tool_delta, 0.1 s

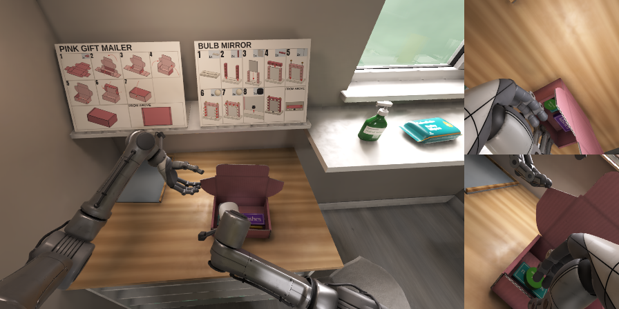R -21 708 343, 1 100 0, -10 0 99, 23, tips 15 31 135, 25 71 136, 7 71 136, -11 71 132. L -122 584 461, 97 24 -5, 25 -94 23, 50, tips 13 -18 134, 25 -84 135, 7 -84 135, -11 -85 131. Base. Head 2 45. Camera 1574, 0 71 71, 100 0 0

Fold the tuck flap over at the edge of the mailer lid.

R500500500500501500500t500500500i500500500m500500500 L506504498490505469499t500500501i500500501m499500500r500499500 B500500500
